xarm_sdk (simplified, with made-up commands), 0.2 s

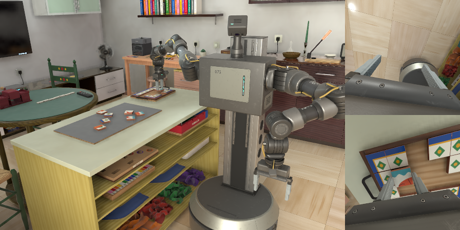R -272 -751 788, 0 0 -100, 100 4 0, 49. L 480 344 686, 0 0 -100, 0 -100 0, 110. Base. Camera 1494 593 1375, -77 -54 -34, -56 83 -3
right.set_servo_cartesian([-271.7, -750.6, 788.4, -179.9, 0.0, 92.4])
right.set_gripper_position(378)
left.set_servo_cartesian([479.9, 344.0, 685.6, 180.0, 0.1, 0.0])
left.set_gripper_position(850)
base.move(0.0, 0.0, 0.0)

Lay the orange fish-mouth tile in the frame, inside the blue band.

right.set_servo_cartesian([-271.2, -752.5, 786.4, -179.9, 0.0, 92.4])
right.set_gripper_position(302)
left.set_servo_cartesian([480.2, 343.9, 685.4, 180.0, 0.1, 0.0])
